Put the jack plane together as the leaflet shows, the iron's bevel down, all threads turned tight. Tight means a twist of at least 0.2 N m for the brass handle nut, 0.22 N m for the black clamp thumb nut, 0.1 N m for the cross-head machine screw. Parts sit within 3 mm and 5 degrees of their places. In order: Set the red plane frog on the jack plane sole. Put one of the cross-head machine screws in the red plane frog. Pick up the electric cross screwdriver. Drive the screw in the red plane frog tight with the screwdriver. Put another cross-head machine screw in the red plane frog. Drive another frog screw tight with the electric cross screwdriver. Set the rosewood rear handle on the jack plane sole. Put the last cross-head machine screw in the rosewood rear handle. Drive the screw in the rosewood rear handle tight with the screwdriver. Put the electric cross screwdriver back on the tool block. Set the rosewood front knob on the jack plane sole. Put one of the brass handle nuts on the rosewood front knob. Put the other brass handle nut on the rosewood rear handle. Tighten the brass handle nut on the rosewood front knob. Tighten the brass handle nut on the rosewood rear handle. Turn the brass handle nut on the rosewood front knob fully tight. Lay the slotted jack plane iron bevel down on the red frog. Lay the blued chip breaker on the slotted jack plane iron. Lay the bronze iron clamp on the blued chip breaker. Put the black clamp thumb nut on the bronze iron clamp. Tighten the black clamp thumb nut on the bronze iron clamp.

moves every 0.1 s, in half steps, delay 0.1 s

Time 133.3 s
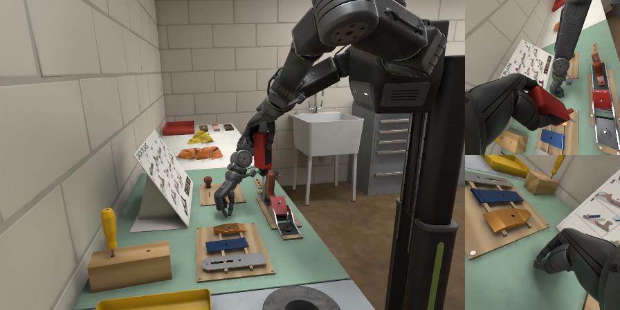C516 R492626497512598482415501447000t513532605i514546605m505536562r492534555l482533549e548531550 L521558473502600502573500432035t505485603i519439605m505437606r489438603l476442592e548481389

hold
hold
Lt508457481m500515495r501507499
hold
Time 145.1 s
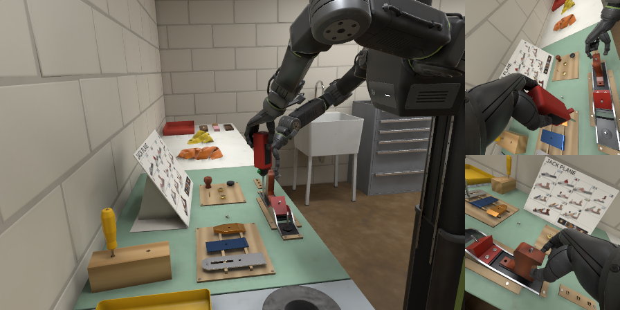C516 R534600539504594466401500489021t512516605i513562606m505536562r492534556l482533550e616532593 L520558474502600501573499432035t506485604i519439605m506437606r490438603l476442592e546480390

hold
hold
R499496497i500499500
R497492498
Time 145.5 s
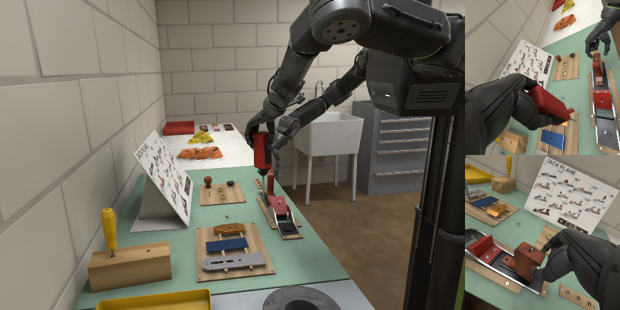C516 R534600539504594466401500489020t512516605i513561605m505536562r492534556l482533550e616532593 L520558474502600501573499432035t506485604i519439605m506437606r490438603l476442592e546480390

R495476497500498500500 Lt508457481r500508498
R490460493502496501500i500501501
R474450482502488501500
R454450471504478501500i500501500
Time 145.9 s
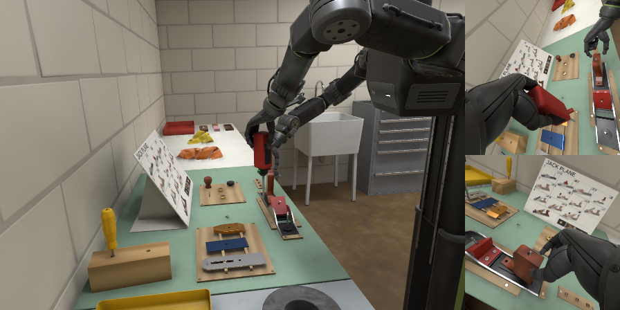C516 R533596538504594466401500488020t512516605i513561605m505536562r492534556l482533550e615531593 L520558474502600501573499432035t506485604i519439605m506437606r489438603l476442592e546480390

R438456462504472501500
R433464456504468501500
R443472463504474501500
R459480472503480502500
